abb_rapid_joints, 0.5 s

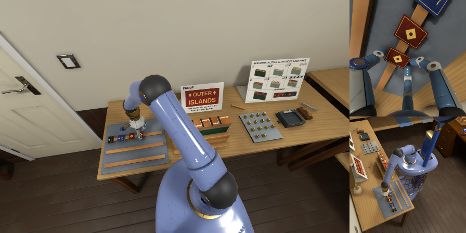R joints -28 53 6 90 -8 37 39, 491 278 825, 0 0 -100, 100 -1 0, 41, tips 0 -57 147, 12 7 147, -12 7 147. Torso joints 581. Base. Head -10 54. Camera 12 138 1596, 58 -10 -81, -18 -98 0
MoveAbsJ [-28.4,53.3,6.2,90.2,-8.0,37.1,38.9], vmax, fine, tool0;
g_MoveTo 40.5;
Set_thumb [0.0,-57.4,147.5];
Set_index [11.5,7.4,146.9];
Set_middle [-11.6,7.3,146.9];
Set_torso [581.0];
Set_base [0.0,0.0,0.0];
Set_head [-10.1,53.9];

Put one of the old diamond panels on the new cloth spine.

MoveAbsJ [-27.9,50.6,6.4,91.4,-7.8,38.6,38.5], vmax, fine, tool0;
g_MoveTo 38.7;
Set_thumb [0.0,-53.8,146.7];
Set_index [11.4,7.2,146.9];
Set_middle [-12.1,6.4,146.8];
Set_base [0.1,0.0,0.0];
